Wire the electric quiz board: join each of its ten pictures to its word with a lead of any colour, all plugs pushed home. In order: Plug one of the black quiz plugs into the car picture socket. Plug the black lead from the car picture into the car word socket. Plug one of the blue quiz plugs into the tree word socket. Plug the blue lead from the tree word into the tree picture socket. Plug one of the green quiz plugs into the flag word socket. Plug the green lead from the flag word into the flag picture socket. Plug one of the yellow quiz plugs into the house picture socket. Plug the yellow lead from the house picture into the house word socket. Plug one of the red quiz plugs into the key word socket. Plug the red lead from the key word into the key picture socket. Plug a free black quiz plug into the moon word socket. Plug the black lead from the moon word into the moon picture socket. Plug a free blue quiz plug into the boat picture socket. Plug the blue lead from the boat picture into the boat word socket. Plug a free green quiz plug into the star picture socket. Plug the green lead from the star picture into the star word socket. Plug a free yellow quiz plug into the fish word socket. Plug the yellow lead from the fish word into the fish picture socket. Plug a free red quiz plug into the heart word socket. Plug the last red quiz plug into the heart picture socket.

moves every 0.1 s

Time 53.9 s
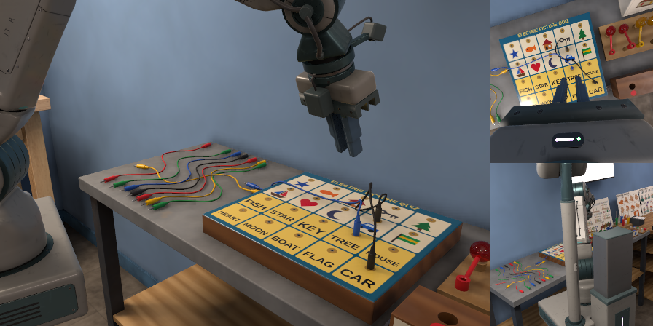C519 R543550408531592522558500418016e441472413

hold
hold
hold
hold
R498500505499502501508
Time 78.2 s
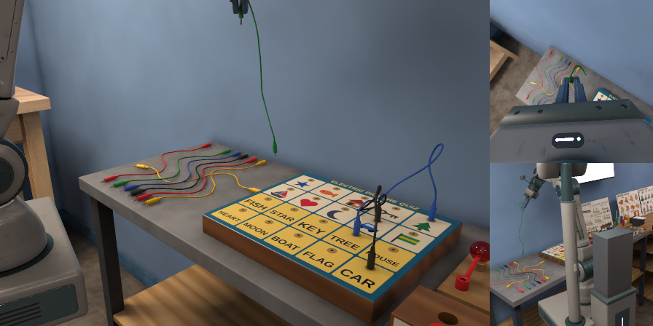C519 R499499498507583556599500487009e417464425

hold
hold
hold
hold
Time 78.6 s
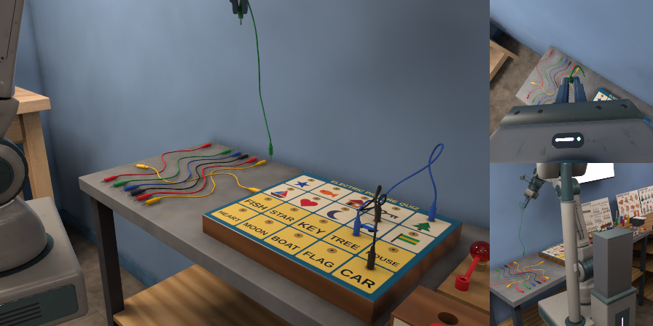C519 R499499498507583556599500487009e417464425

hold
hold
hold
R500500499
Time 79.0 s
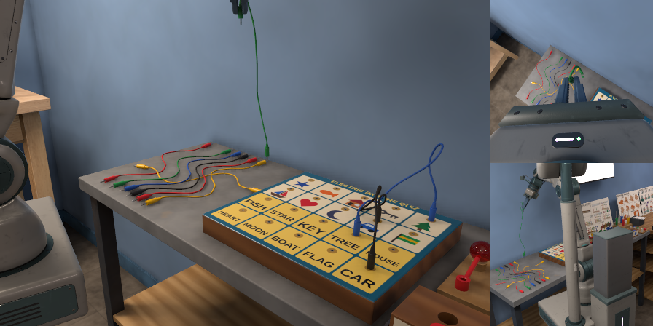C519 R499499498507583556599500487009e417464425

R498500497
R497500493
R494501488
R492501483
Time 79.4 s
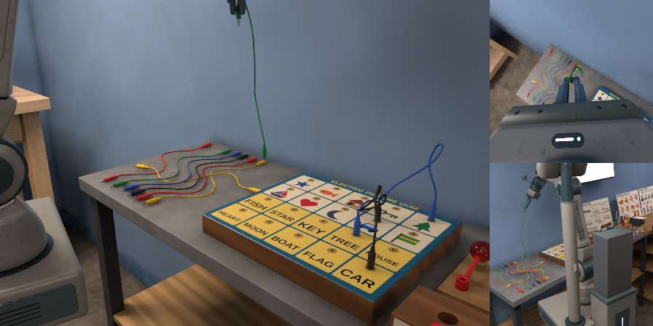C519 R497499494507583556599500487009e415464423

R491502480
R490502479
R490502479
R490501479
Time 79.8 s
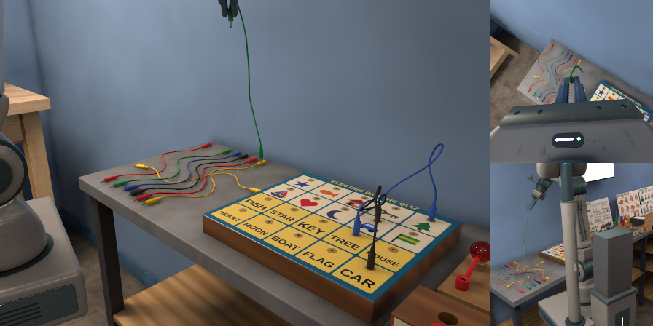C519 R493500485507583556599500487009e409462417

R490502479500502500500
R490503479500504500500
R489502479500506500500
R490502479500507500500
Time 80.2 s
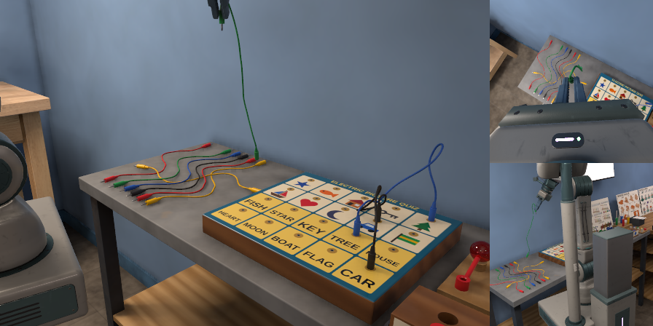C519 R489501476511582556598500480009e402461411

R493505479499508500500
R497509479499508500500
R505515478500508500500
R514520476500509501500
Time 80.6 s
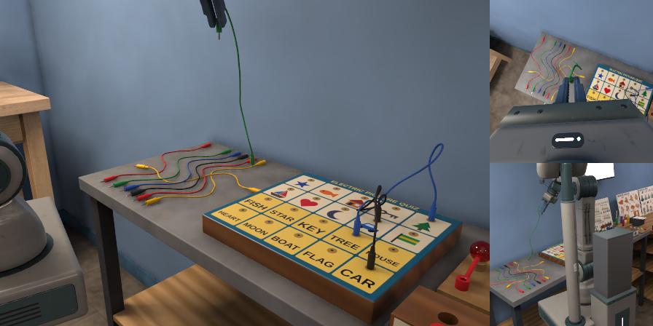C519 R490506467518582554595500469009e396461406

R522524472500509501500
R527526469500508500500
R529527466500508499500
R529529466500508500500
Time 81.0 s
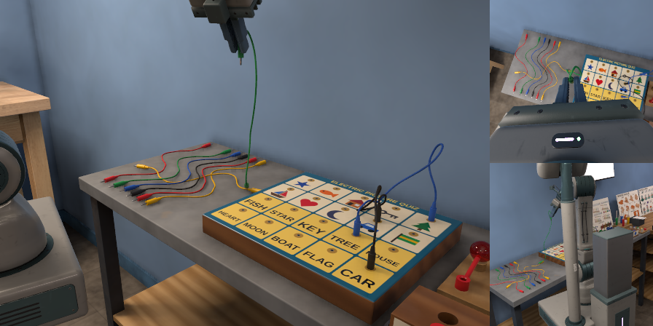C519 R501517454524582551591500458009e399461408

R526532466500509500500
R523534466500509500500
R521535466500508500500
R520537466500508500500
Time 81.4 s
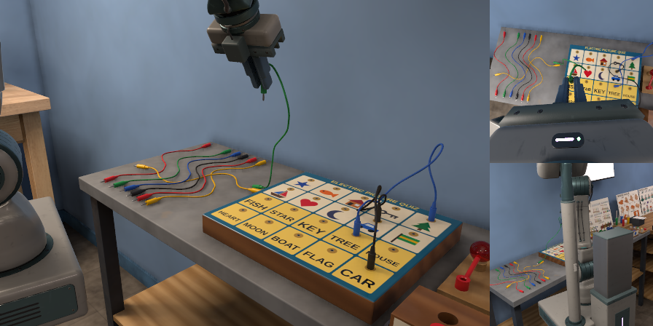C519 R511532439529583548585501447009e407462411

R520538466499509500500
R520536466499509499500
R520535466500509499500
R520535466500508500500
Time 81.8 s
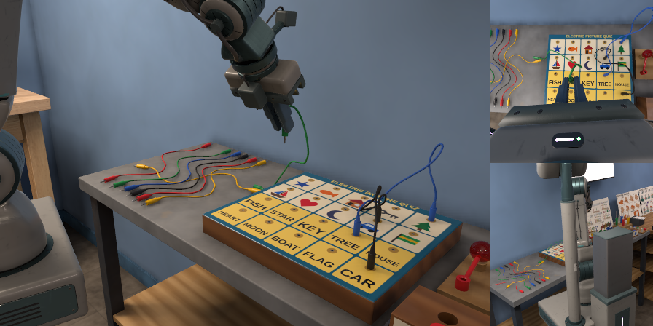C519 R520547425536583544577500437010e417463414

R519533467500508500500
R519530469500509500500e531510506
R519528470500509500500
R519528471500508500500
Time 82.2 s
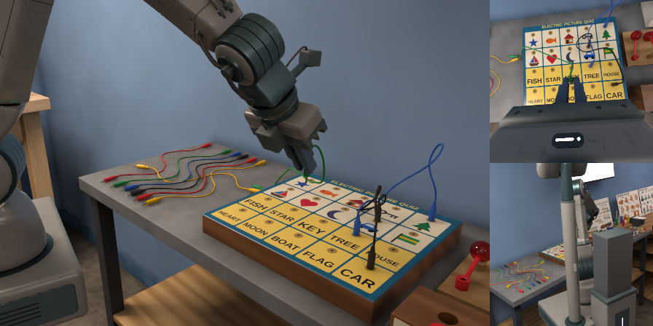C519 R528560412540583539569501428010e431468416

R519528469500509499500
R517527471500509499500
R513526478500508500500
R510525484500506500500
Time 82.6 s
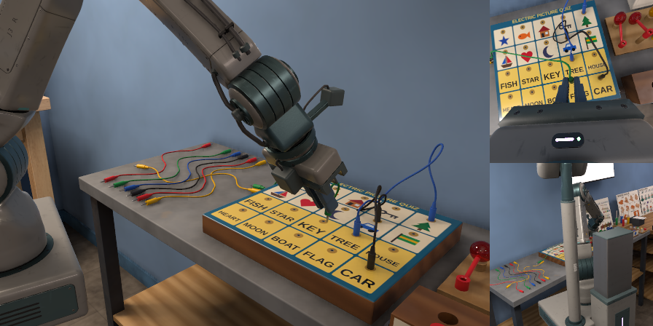C519 R535572401545583534560501420010e443473415

R506523491500504500500
R502520496500503500500
R500514499
R500509501
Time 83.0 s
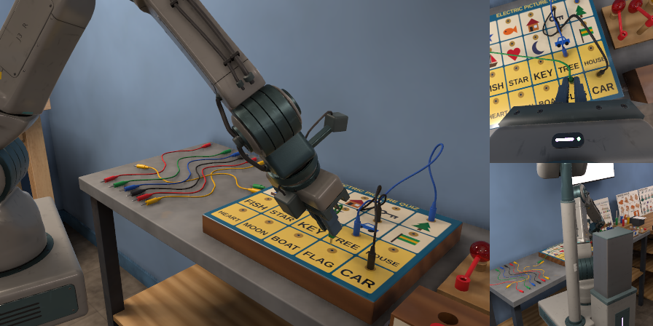C519 R536579400546583533557500418010e448476414

hold
R500502500
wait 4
R500499500
hold
R500499500
hold
hold
hold
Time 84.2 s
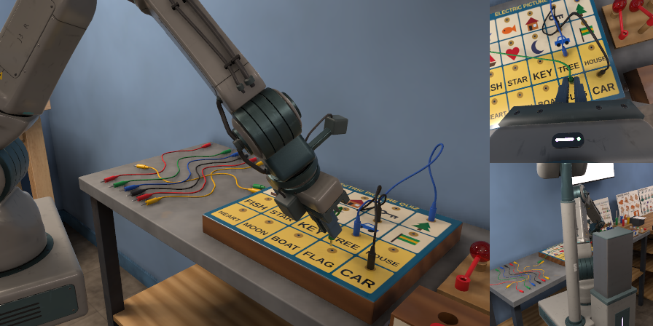C519 R536580400546583533558500418010e448476414

R501502500
R501504500
R501506500
R500506500
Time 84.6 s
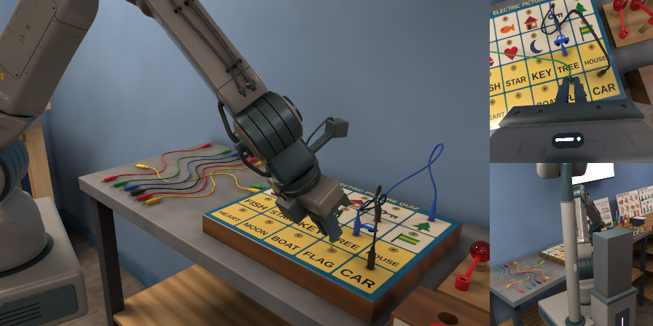C519 R537581400546583533558500418010e449477414

R500505500
R500504500
hold
hold
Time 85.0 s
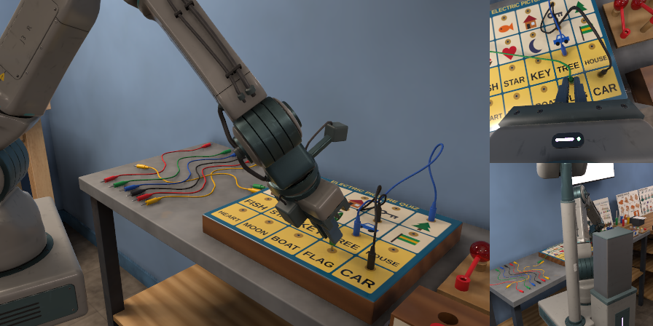C519 R537583400546582533558500418010e450478413

hold
hold
hold
hold
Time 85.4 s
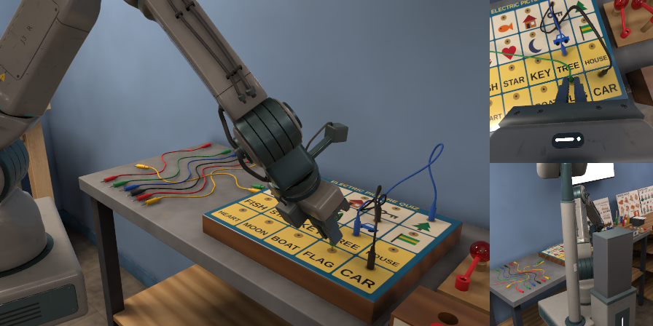C519 R537583400546582533558500418010e450478413

R499505499
R499509499
R500512499
R500512500
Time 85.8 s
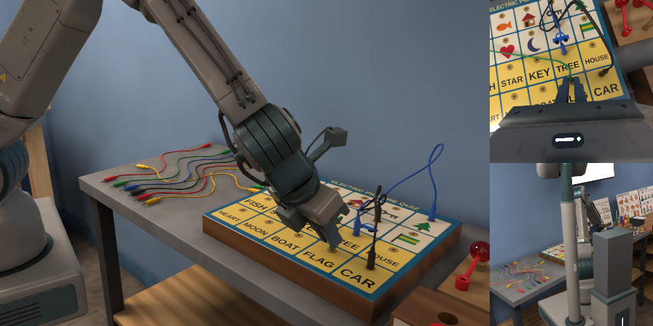C519 R537584400547582533558501418010e451478413

hold
hold
R500502500499500501500
R500500500
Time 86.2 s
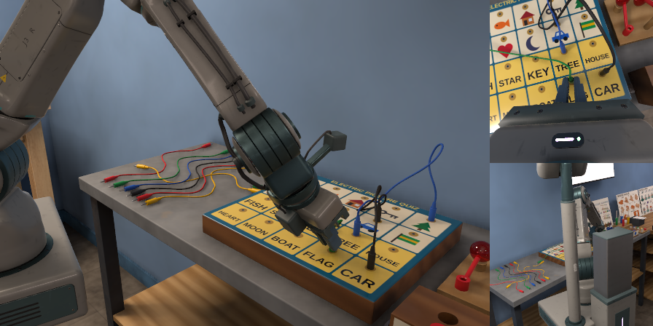C519 R537586400547582533558500418010e452479413

hold
hold
R500499500500500500510
R500499499500500500506
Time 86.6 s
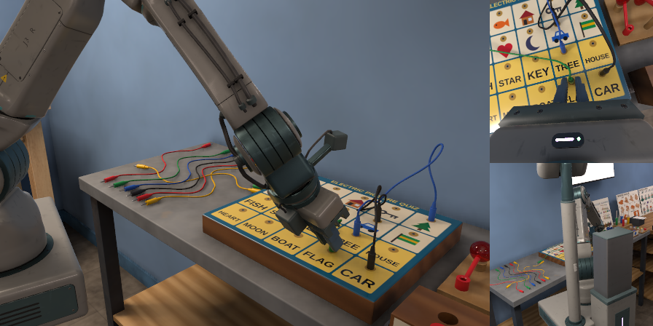C519 R537586400546582533558500418020e452479413

R499499499
R496495498
R493488496499500501500
R488478493499500502500
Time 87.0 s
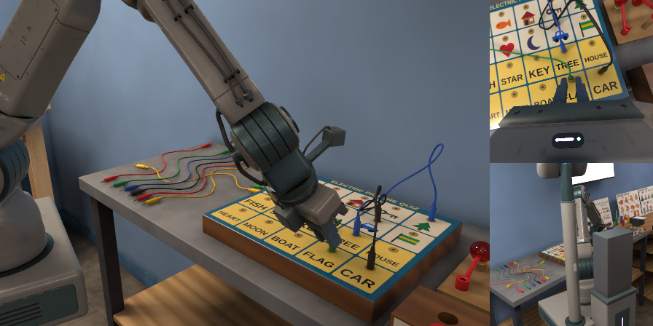C519 R535583399546583532558500418016e450477413

R486470492498500503500
R489463493496500505500
R494457495495500507500e480490511
R497455497495500509500e484493512
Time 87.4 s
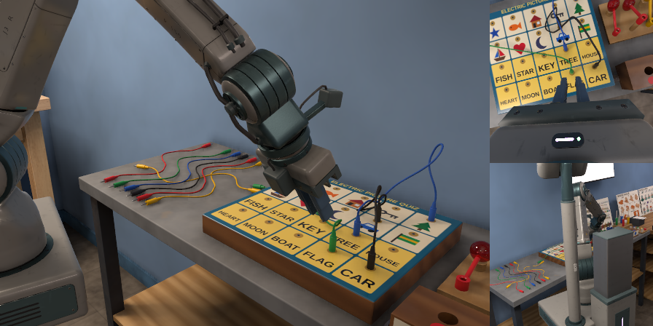C519 R531568396541587528557500418016e440472415

R498455498495500508500e487494509
R499461498496500507500
R499470499497500505500
R500484500498500503500
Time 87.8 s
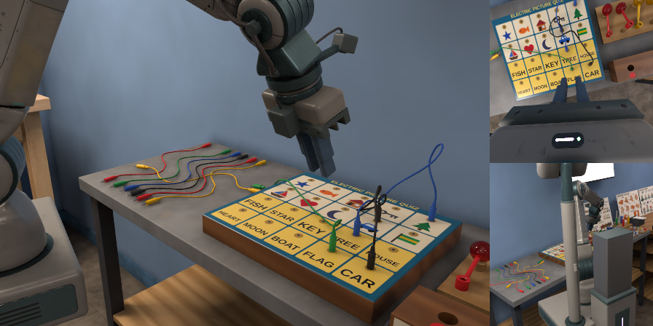C519 R530551395532592523557500418016e436470418

R500494500
hold
hold
hold
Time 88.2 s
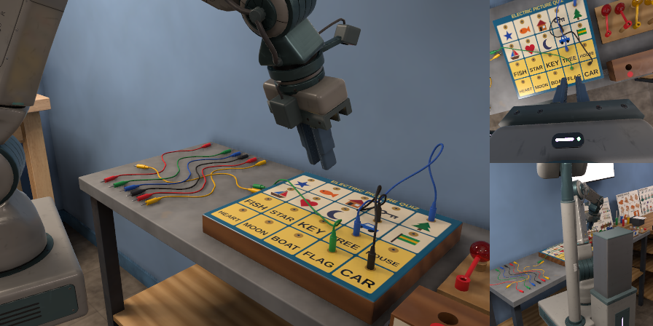C519 R530550395531592522557500418016e435470418

R499500506499502502508
R497500512498505503500
R495500522497508505500
R494501529496512508500
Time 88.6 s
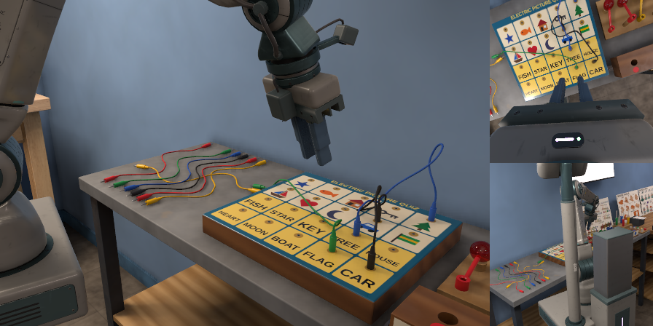C519 R529550402528595516550500413024e434469420

R493501535495514510500
R492501537495515511500e498504526
R492500537496516511500e501506527
R493501538497516511500e504508527
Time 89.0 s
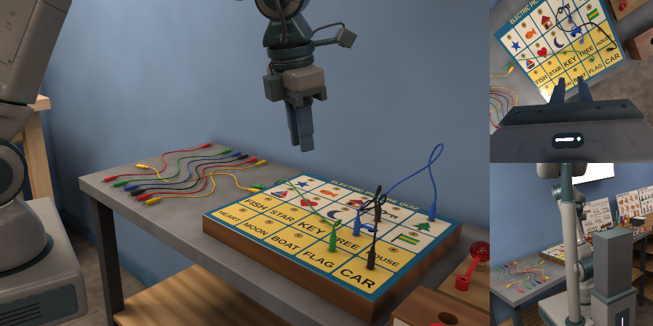C519 R525550417515599505529500404024e432470431

R493501537497515511500
R492501537498515511500
R493501538499515512500
R493501538500515512500
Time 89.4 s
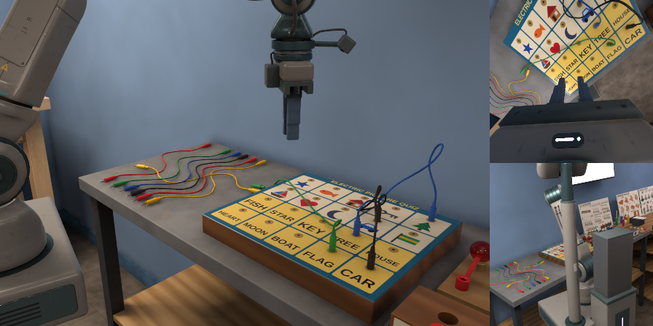C519 R522550433500600500507500400024e435475441

R493501538500515512500
R493500537501515511500
R493500537501515511500
R493500537502516511500
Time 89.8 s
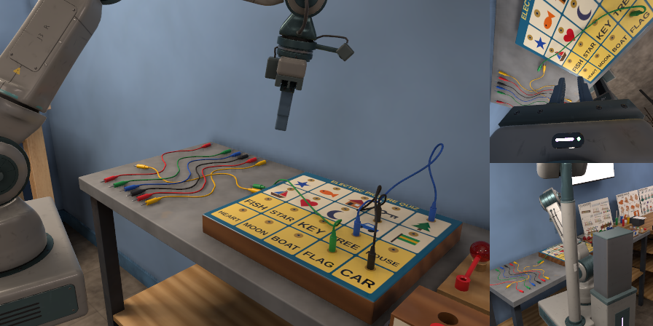C519 R518550449484599502485500401024e440480448

R494502537503516511500e513516514
R494505535504515511500e514516513
R495512531504515511500
R496518526505515511500
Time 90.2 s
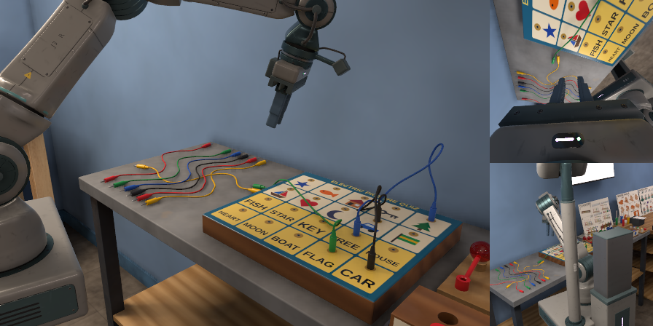C519 R515554463470595512463500407024e445487453

R497525521505515511500
R497529519506515510500
R497531518506516509500
R498531518507516509500
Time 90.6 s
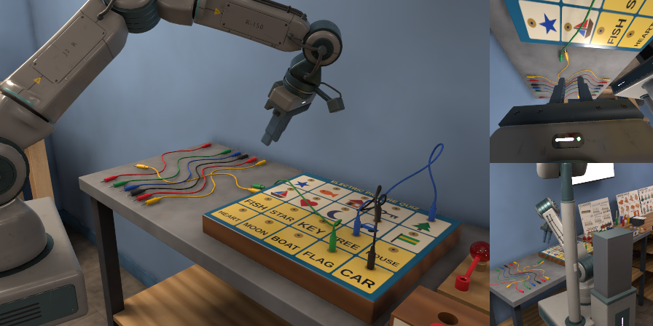C519 R514566472461588527443500418024e451493455

R498531517508515509500
R499531515508515508500
R499529512507514507500e510512503
R499526511506511505500e508512504
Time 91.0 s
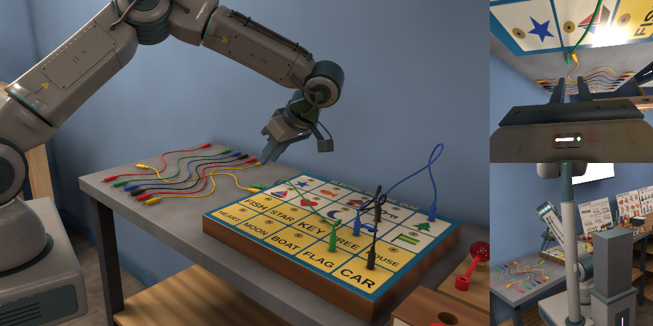C519 R513579477458579544427500432024e456498456

R499520508504507503500
R499512505502504502500
R500505502
R500502501
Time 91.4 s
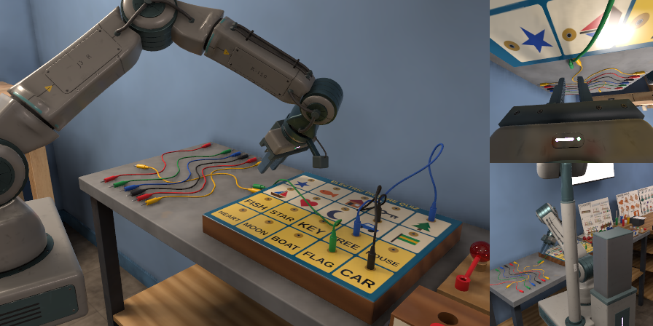C519 R513584479459577549423499436024e458501457

hold
hold
R495506505499499498493
R489512511497498497500
R484517517495497496500
